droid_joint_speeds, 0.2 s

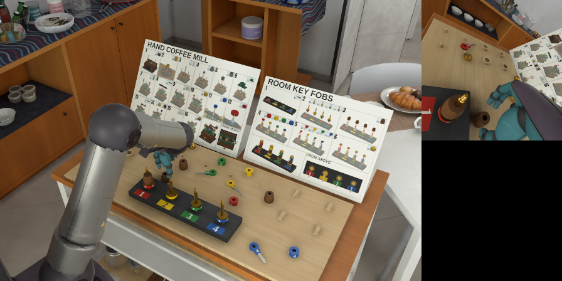R joints 4 30 21 100 36 37 -87, 514 208 881, 0 0 -100, 30 95 0, 43, tips 15 18 124, 24 76 125, 6 76 125, -10 41 66, -21 39 59. Torso joints 585. Base. Camera -104 -610 1783, 56 55 -61, 69 -72 -1

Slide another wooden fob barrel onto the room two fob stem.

[0.03, 0.11, 0.04, 0.03, 0.03, -0.12, -0.10, 0.55, 0.000, 0.000, 0.000, 0.000, 0.000, 0.000, 0.000, 0.000, 0.000, 0.000, 0.000, 0.000, 0.000, 0.000, 0.000, 0.000, 0.000, 0.000, 0.00]
